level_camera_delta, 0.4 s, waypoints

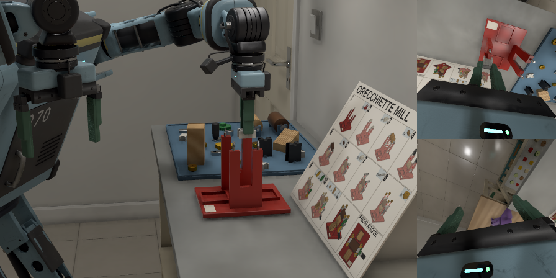R -235 289 971, 0 100 0, 72 0 69, 110. L 78 348 1270, 1 100 0, -15 0 99, 18. Base. Camera 543, 0 28 96, 100 1 0

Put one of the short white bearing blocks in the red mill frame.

R500500500 L499541502500501500482 B500500500
